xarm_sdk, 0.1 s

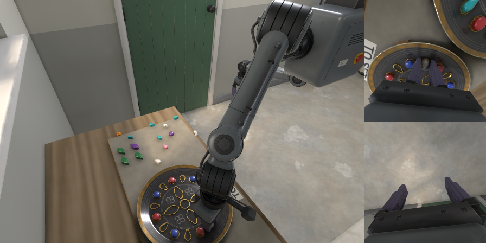R 528 -81 577, 0 0 -100, 0 100 0, 94. L -260 725 811, 1 0 -100, -37 93 0, 23. Base. Camera -474 922 1410, 68 -36 -64, -47 -88 -1
right.set_servo_cartesian([528.4, -81.2, 577.0, -180.0, 0.0, -180.0])
right.set_gripper_position(850)
left.set_servo_cartesian([-259.7, 724.5, 811.2, -179.9, 0.3, -158.4])
left.set_gripper_position(204)
base.move(0.0, 0.0, 0.0)

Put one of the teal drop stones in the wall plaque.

right.set_servo_cartesian([528.5, -81.1, 577.0, -180.0, 0.0, -180.0])
left.set_servo_cartesian([-258.9, 724.0, 822.2, -180.0, 0.3, -158.4])
left.set_gripper_position(250)
base.move(0.1, -0.1, 0.0)
